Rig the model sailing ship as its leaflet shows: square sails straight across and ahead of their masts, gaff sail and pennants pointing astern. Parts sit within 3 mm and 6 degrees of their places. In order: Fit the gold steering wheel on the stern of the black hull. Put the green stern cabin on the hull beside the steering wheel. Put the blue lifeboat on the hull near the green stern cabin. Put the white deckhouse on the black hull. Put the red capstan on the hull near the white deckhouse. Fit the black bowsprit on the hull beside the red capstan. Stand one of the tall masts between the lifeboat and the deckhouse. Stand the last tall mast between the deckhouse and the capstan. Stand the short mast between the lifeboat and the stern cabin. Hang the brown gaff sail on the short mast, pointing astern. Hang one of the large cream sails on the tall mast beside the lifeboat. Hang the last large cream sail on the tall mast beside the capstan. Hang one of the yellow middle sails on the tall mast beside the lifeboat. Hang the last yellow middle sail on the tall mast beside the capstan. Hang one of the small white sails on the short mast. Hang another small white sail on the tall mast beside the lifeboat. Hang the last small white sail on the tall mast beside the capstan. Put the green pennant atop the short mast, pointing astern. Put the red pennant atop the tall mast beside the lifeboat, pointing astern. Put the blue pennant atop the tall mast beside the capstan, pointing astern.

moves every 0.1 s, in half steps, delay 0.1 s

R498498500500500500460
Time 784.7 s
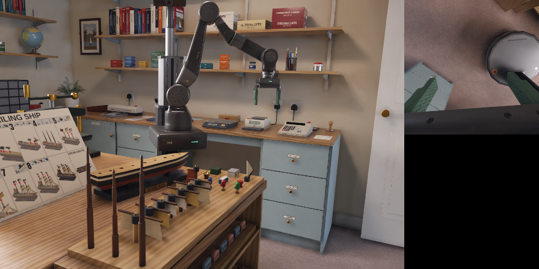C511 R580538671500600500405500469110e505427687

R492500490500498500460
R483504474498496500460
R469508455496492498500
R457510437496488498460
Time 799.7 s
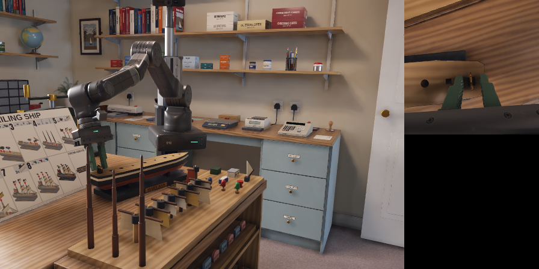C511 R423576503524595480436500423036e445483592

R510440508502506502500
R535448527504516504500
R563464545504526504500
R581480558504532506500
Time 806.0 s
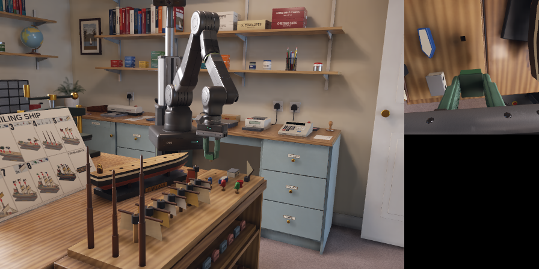C511 R509579564500600500412500547033e500448622

R411476442500506500500
R409484442500506500500
R409488442500506502500
R411488442500506502500
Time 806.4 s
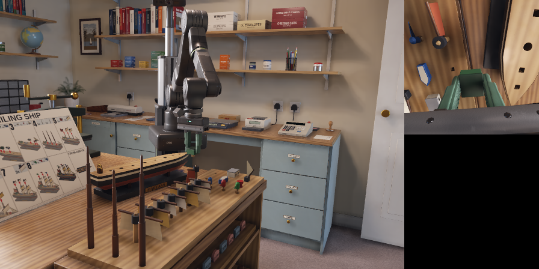C511 R491573552501600500414501551033e489449618

R411488442500506500500
R409488442500506500500
R409486442498506500500
R411488442498506500500
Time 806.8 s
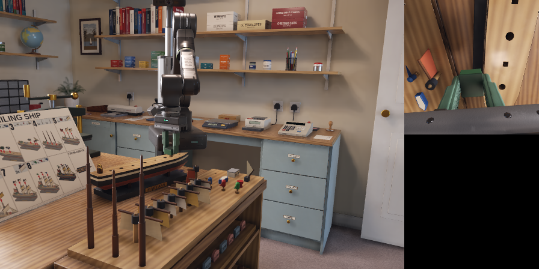C511 R472570539501600501417500555033e479454611

R411488442500506502500
R411488440500506502500
R411490442500506500500
R413492444498506500500
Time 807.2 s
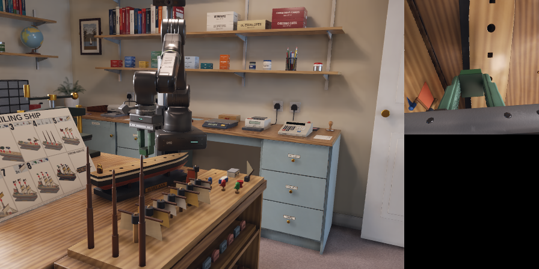C511 R452568526501600501419500559033e469461603

R419498448498506500500
R429504454
R445516463500504500500
R461522473
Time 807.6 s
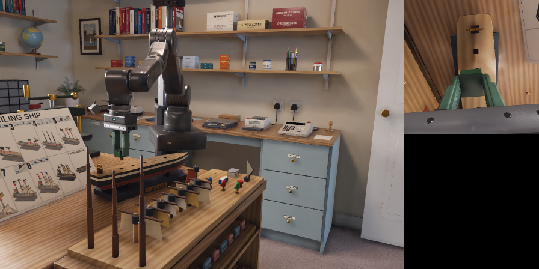C511 R435568514501600501421501562033e459472596

R478524488
R494520498498502502500
R500512502
hold
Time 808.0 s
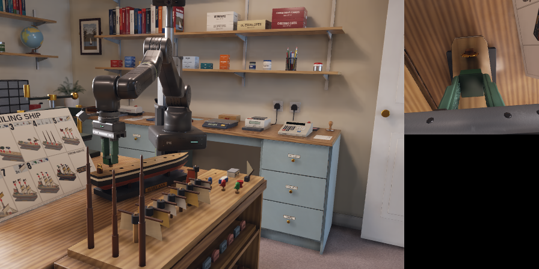C511 R429573510501600501423501563033e456479592

hold
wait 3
R504496502
hold
hold
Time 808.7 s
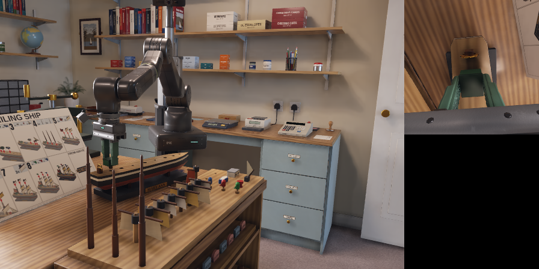C511 R429574510501600500423500564033e456480592

hold
R500500502
R500504502
R500508502
R502508504
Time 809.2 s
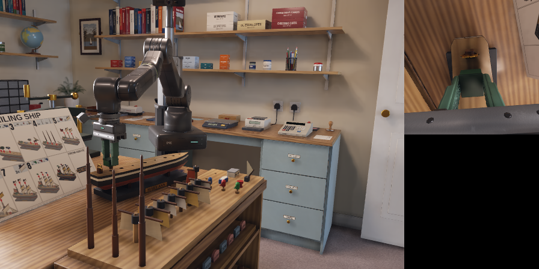C511 R429574510501600500423500564033e456480592

R502506504
R500502506
R500500504
R502500500
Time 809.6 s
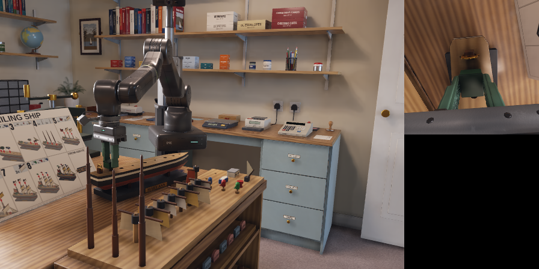C511 R429576510501600500423501564033e456480592

R504502498
R506502500
R504500504
R500498504
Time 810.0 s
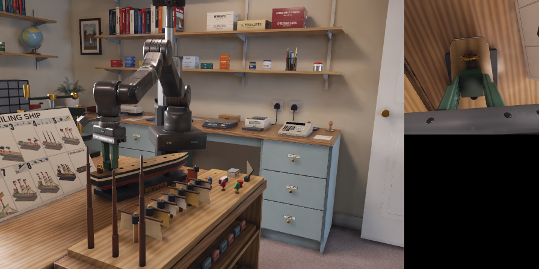C511 R429576510500600501423500564033e456481591

R498500502
R500504502
R502506502
R504508504
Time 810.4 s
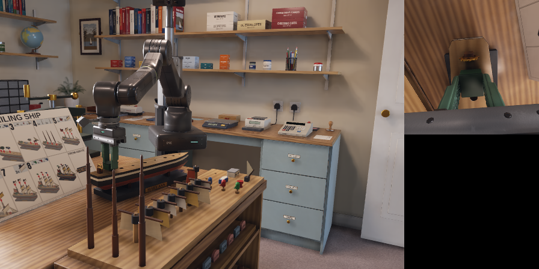C511 R429577510501600500423500564033e456482591

R502506502
hold
R502500502
hold
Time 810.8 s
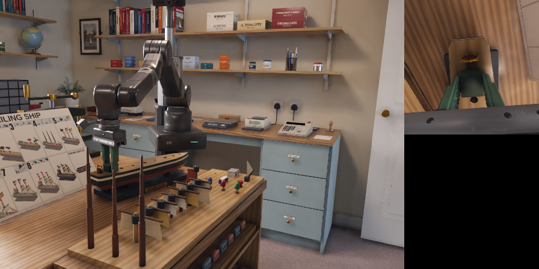C511 R429578510501600500423500564033e456482591

hold
R502498504
R502498504500500500513
hold
R502496502
hold
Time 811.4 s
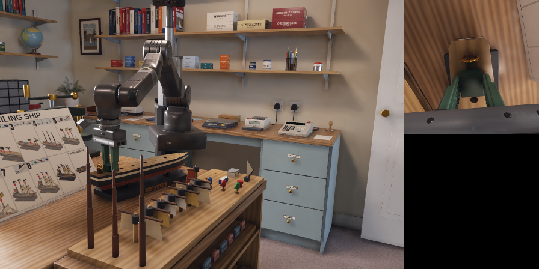C511 R429578510501600500423500564045e456482591

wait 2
R500496502
R500482502
R502464504500500500496
R506448504
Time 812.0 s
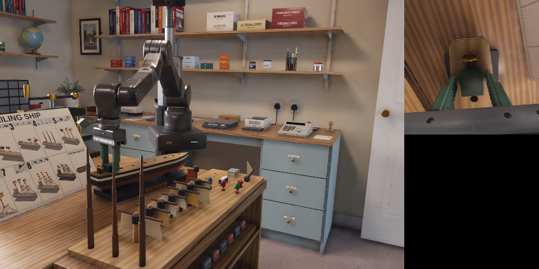C511 R429577510501600500423500564046e456481591

R516444508500498500500
R544454517500496500500
R573468530500494500500
R593484536500494500500
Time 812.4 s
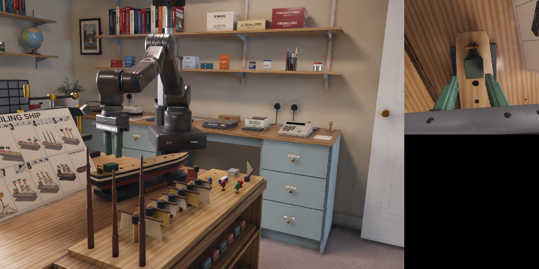C511 R433567512501600500422501563042e459474594

R599494538500494500500
R601502538500494500500
R601506538500494500500
R601508540500494500500
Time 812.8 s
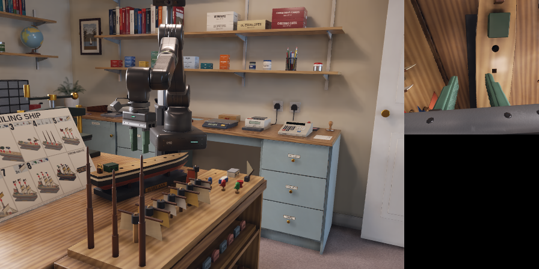C511 R454565519501600500419500559042e469465600

R601508540500494500500
R601508540500494500500
R601508538500494500500
R601508538500494500500
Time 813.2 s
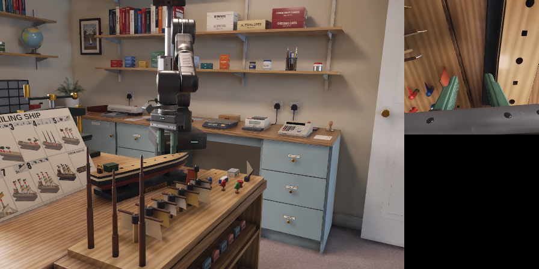C511 R478568528500600500416500555042e484458607

R601508538500494500500
R599508540500494498500
R599510538500494498500
R597518538500494500500
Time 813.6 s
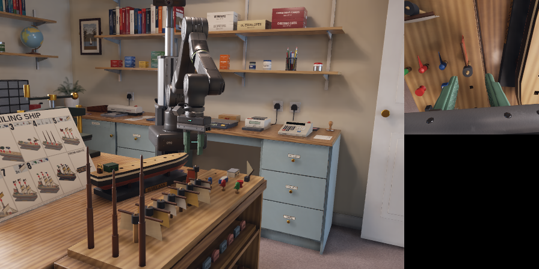C511 R497570535500600500414500551042e492457610

R595526536500494500500
R581536532500494500500
R563546525500494500500
R542550517500496498500
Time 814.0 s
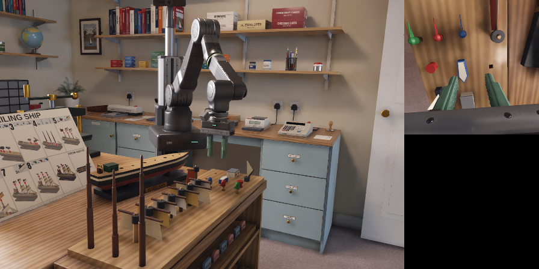C511 R517575542500600500412500548042e503458613

R524546511500496498500
R510538506
R504526504
R500512502
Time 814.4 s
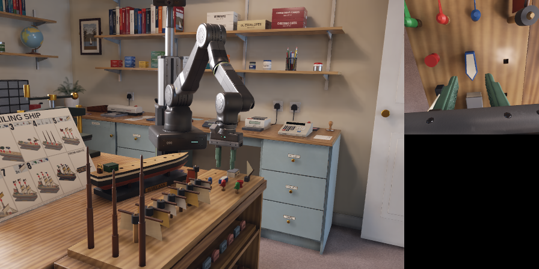C511 R523585545500600500411500545042e508463611

hold
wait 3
R498500500
R496500500
hold
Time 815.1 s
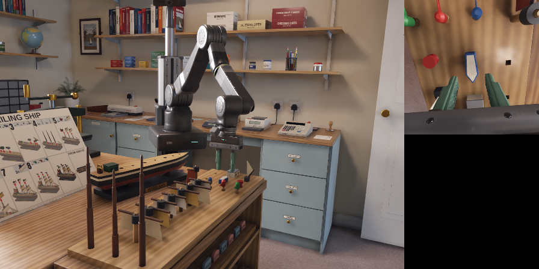C511 R523587545500600500411500545042e508464610

hold
hold
R500516502
R500532504500498500500
R500538502
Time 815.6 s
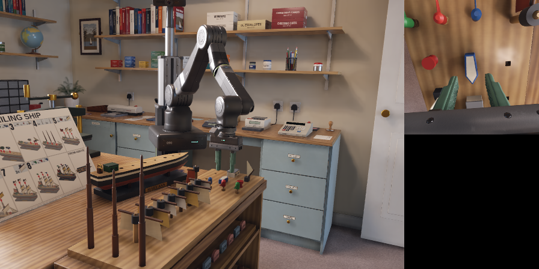C511 R523590545500600500411500545042e509466609

R498532502
R498522502
R498512502
R500502502
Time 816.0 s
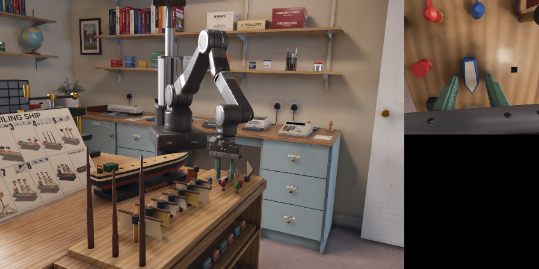C511 R523596545500600500410500544042e510469607

hold
R500498502500500500473
hold
hold
hold
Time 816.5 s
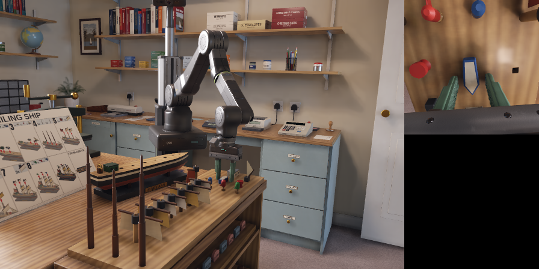C511 R523596545500600500410500544042e510470607

hold
hold
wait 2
R498488502
R498478502
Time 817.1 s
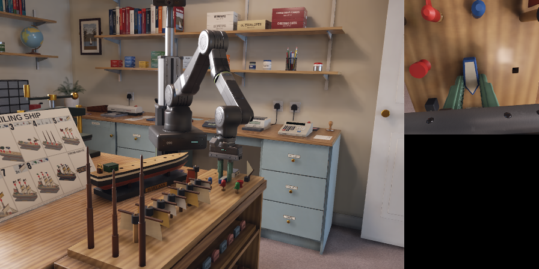C511 R523596545500600500410500544023e510470607

R498472502
R498470502
R498458500500502500500
R496444500500504500500
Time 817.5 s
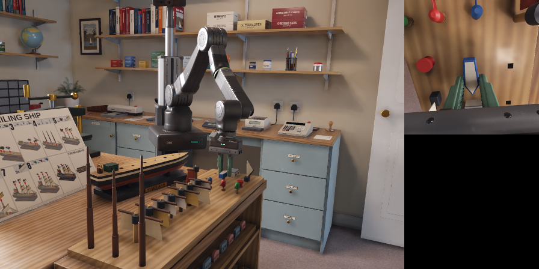C511 R523590545500600500410500544023e509466609

R488430500500506500500
R476420497500506500500
R456418493500506500500
R436426489500506500500
